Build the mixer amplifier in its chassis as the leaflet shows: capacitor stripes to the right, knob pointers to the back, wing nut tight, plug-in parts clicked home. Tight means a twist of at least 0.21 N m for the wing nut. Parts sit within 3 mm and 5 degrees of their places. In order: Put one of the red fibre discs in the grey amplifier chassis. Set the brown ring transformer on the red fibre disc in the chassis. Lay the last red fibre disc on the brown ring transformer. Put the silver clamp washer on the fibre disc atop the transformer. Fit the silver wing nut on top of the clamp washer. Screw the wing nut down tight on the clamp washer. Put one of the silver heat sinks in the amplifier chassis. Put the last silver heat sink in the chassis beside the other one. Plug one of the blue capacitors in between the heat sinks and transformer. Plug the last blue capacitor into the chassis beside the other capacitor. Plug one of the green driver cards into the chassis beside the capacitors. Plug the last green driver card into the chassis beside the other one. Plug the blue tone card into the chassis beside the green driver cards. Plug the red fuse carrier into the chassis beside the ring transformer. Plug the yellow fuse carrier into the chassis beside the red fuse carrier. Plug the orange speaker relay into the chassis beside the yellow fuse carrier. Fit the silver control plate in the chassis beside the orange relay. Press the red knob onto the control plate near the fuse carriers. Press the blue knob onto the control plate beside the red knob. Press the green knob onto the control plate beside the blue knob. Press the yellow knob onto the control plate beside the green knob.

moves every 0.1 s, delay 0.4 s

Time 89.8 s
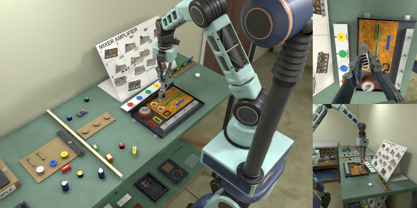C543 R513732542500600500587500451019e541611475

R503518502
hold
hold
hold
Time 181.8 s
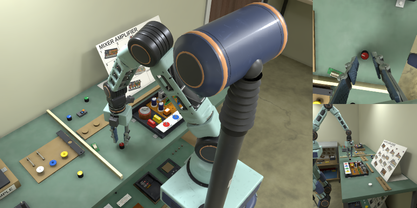C543 R466751463500600500595500468036e498610423

R500509499500501501500
hold
R500500500500500500500
hold
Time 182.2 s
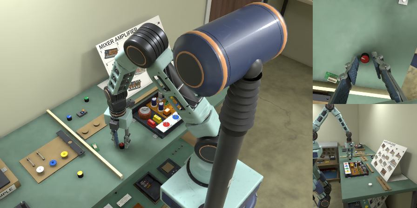C543 R466757463500600500594500466036e495612425

R500500500500500500464
hold
hold
hold
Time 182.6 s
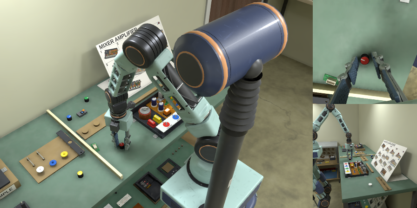C543 R466758463500600500594500466036e494613426

hold
hold
hold
hold
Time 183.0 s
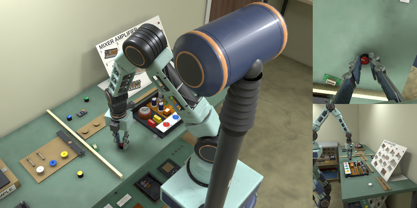C543 R466758463500600500594500466021e494613426

R500481500
R503464502
R516463509500498500500
R530475517500496499500
R540486524500494499500
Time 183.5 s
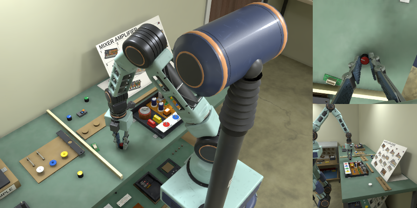C543 R466757463500600500594500466021e494613426

R546496526500492499500
R548500527500492499500
R548500527500492500500
R549500527500492500500
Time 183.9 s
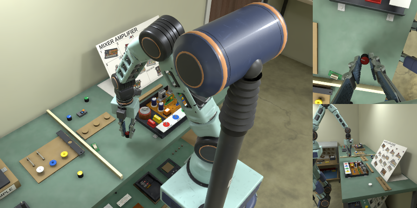C543 R477743469499600500596501471021e508604424

R548500527500492499500
R543500524500493499500
R536500520500494499500
R520500511
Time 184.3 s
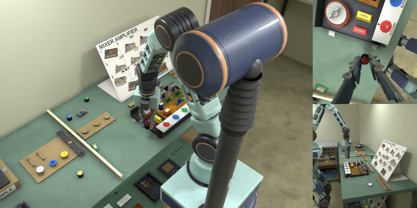C543 R499743481499600500599501483021e517603432

R506500504501499499500
hold
hold
hold
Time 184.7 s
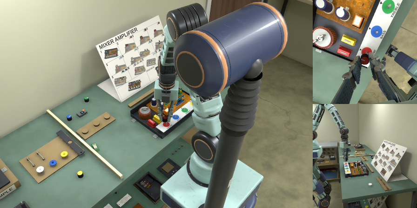C543 R513743489499600499600501492021e522603437

hold
R500505500
R500509499
R500509499
R500508499
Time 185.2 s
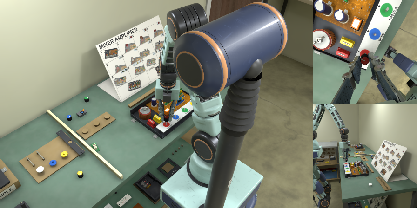C543 R514743490500600500600500492021e522603437

R500508500500499501500
R500508500
R500508500
R499508500
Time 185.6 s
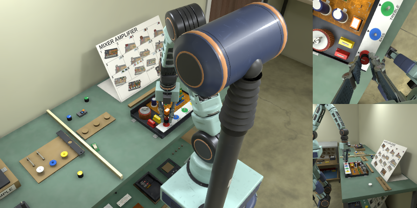C543 R514746489500600500600500492021e521604440

R500507500
R500509500
hold
hold
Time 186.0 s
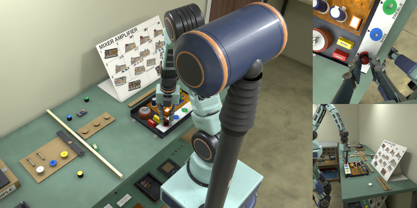C543 R514749489499600500600501493021e520606442

R500504500
R500500500
R500499500
hold
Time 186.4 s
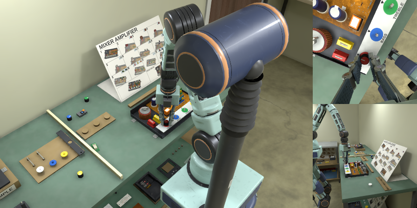C543 R514750489499600500600501493021e520606443

hold
R500499500500501500510
R500499500500501500505
hold
hold
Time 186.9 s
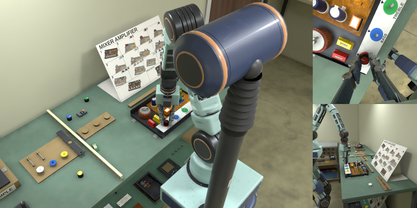C543 R514750489499600500600501493021e520606442

hold
hold
R499483500
R494467501500500499510
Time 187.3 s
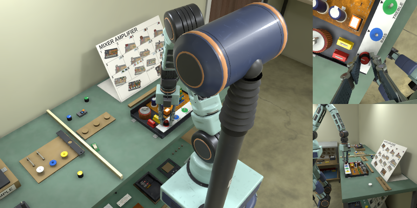C543 R514749489499600500600501492026e520606442

R478470502
R461484505
R451493507
R448498506500501500500
R447500506
